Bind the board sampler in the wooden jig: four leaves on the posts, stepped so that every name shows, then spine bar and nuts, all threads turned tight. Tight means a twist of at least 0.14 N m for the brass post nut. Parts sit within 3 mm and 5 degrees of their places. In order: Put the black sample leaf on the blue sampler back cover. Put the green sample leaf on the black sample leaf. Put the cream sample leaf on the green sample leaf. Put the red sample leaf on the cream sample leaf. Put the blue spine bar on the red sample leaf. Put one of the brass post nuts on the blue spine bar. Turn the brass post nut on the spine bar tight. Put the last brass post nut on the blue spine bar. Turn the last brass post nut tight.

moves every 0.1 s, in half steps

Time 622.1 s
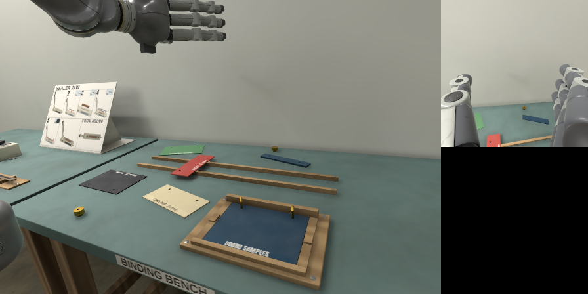C518 R484477428561511579579492440153t500408676i530590678m500590678r470590678e390415309

Rt500501500i500499500m500499500r500499500
R500512503498500499500t500509500i500491500m500491500r500491500
R501528511495500496500t500512500i500488500m500488500r500488500
R488544514482498493500t500511499i500489499m500489499r500489499
R468554506465494491500t500508499i500490499m500490499r500490499
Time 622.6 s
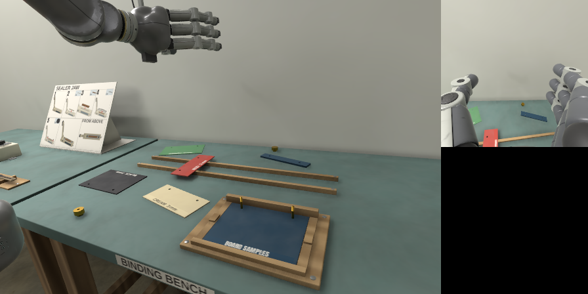C518 R482484430561516578580483442134t500420676i530577678m500577678r470577678e392415312

R453548496454490495500t500507500i500489500m500489500r500489500
R451538492451488502500t500506500i500488500m500488500r500488500
R455530490448488508500t500507500i500489500m500489500r500489500
R457524489448486511500t500507499i500495500m500495500r500495500
R454524489448480513500t500508499i500497500m500497500r500497500
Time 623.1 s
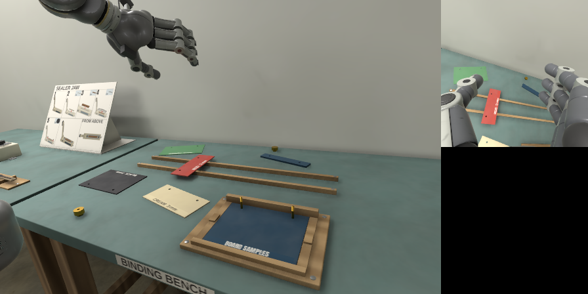C518 R470494428551549570585464463111t500428676i530563678m500563678r470563678e383416307

R450528488447476515500t500505500
R444534488446470514500t500506501i500493500m500493500r500493500
R434542490448460508500t500503500i500499500m500499500r500499500
R426552491456452502500t500509500i500496500m500496500r500496500
R419560490466448494500t500502499i500503500m500502500r500502500
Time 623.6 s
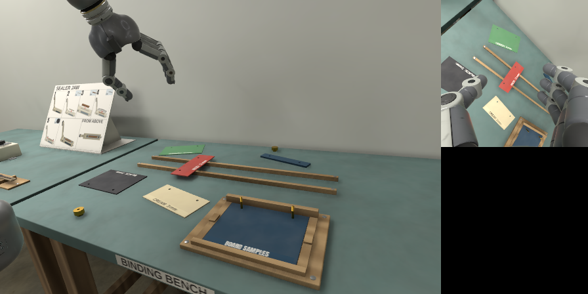C518 R450507424525583550591462517098t500438676i530559678m500559678r470559678e388415308

R416564490468444491500i500502500m500502500r500502500
R419564493460446497500t500498500
R426566496452450503500
R433568497448452508500
R438574499450454509500
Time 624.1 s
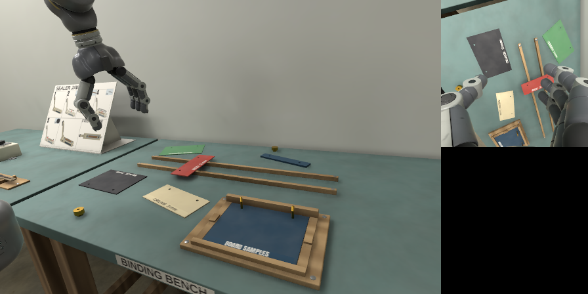C518 R428526421506598520568481571102t500436676i530561678m500561678r470561678e396415320

R440584498457456507500
R449590498468462506500
R463586497483474504500
R477572499493484502500
R489552498
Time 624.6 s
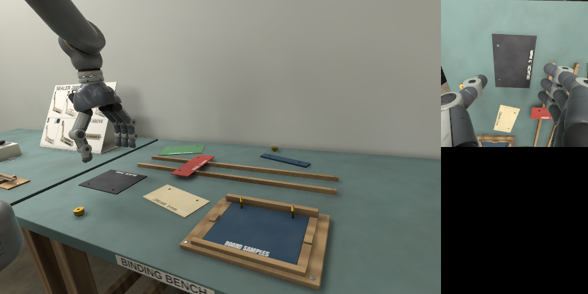C518 R418548420500600499547501588102t500436676i530561678m500561678r470561678e407419342

R496534499502498501500
hold
hold
hold
R500500500
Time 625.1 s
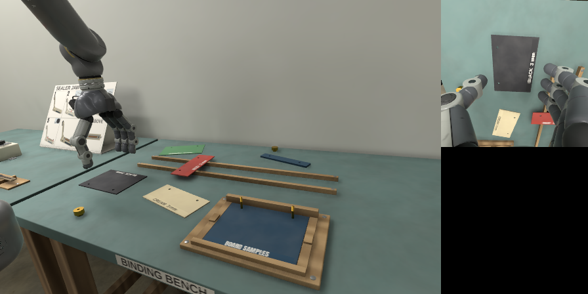C518 R417551420500600500547500588102t500436676i530561678m500561678r470561678e408420344

R500508500
R500526500
R500542500500500497500
R498552499
R498552499
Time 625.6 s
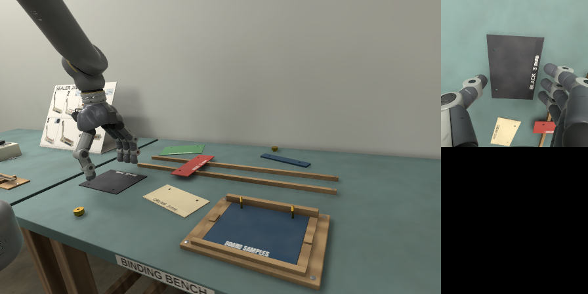C518 R417561420501600499547500588102t500436676i530561678m500561678r470561678e410422349

R500544500
R500532500
R500520500
R500510500t500508500i500493500m500493500r500493500
R500504500t500514500i500488500m500488500r500488500
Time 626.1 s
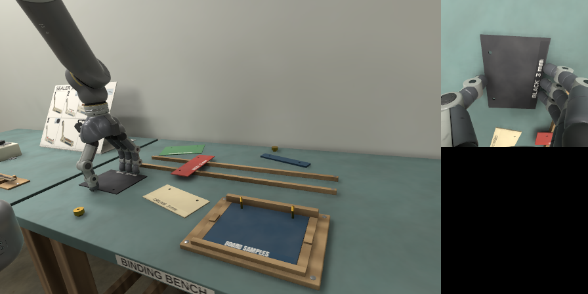C518 R417567420501600500547500588096t500439676i530559678m500558678r470558678e411425355

R500502500i500488500m500488500r500488500
Rt500509500i500489500m500489500r500490500
R500504497t500499500i500495500m500499500r500501500
Rt500496500i500499500r500499500
Rt500499500i500498500m500498500r500498500
Rt500504500i500496500m500496500r500495500
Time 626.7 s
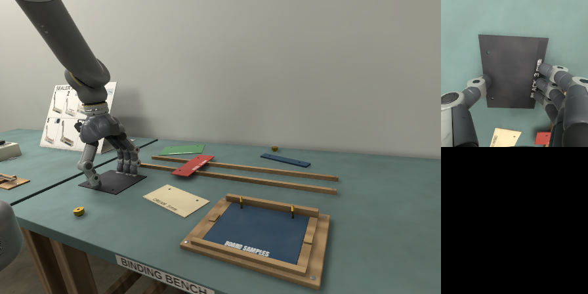C518 R417567420501600501547499588083t500445676i530551678m500551678r470551678e411424354

Rt500506500i500495500m500495500
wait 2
R500498497
R500490497
R500472500
R503456500500504500500
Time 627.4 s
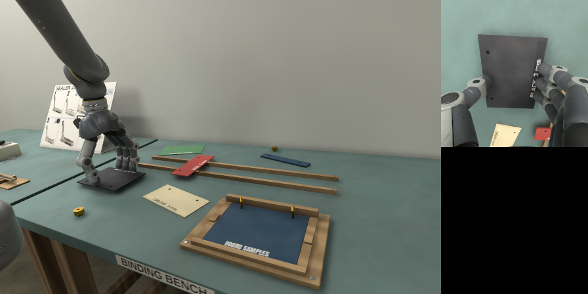C518 R417564420501600500547499588083t500444676i530550678m500550678r470550678e411423352

R524448491500522500500
R548446481500542500500
R570454471499560502500
R584468462499570502500
R588478457500574500500
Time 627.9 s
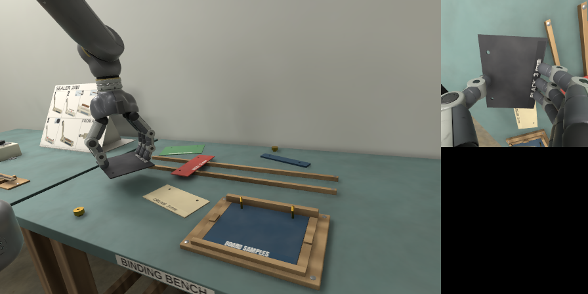C518 R432552414500600500580500560083t500444676i530550678m500550678r470550678e409419341

R592484453500576500500
R590488449500574500500
R590490446500574500500
R588492442498574499500
R589492437498574499500
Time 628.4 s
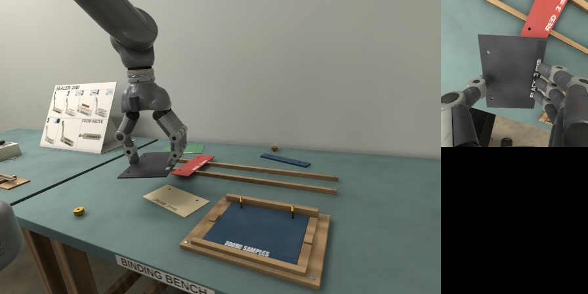C518 R459548397500600500599500483083t500444676i530550678m500550678r470550678e411418336

R588494436500574500500
R586496432500574500500
R583500429498574499500
R579500428498574499500
R574500427498574499500
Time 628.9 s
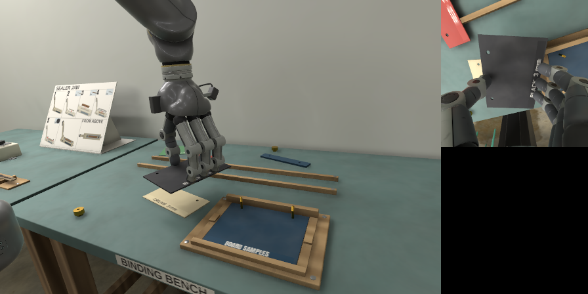C518 R483547378499600500562501422083t500444676i530550678m500550678r470550678e416419334

R571502424498574499500e525504493
R567504423498574499500
R564506423498574499500
R562508426498574499500
R556512427498572499500
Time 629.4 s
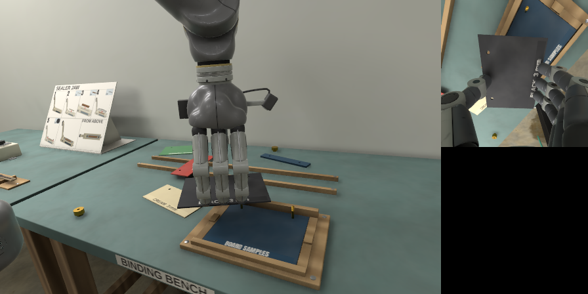C518 R501549357499600500494500400083t500444676i530550678m500550678r470550678e424421334

R547514434500564497500
R537518445501554498500
R526520461500538500500
R514520478498522499500
R505512491498510499500
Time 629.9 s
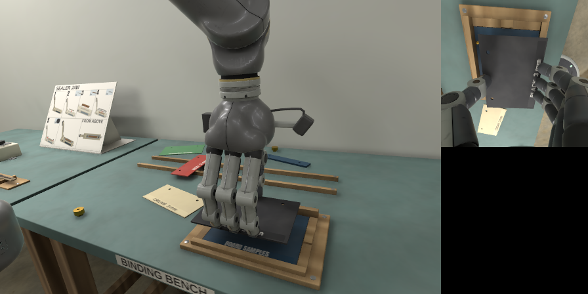C518 R508554345500600500456500410083t500444676i530550678m500550678r470550678e431424336

hold
hold
hold
R508500507
R517502514499500502500
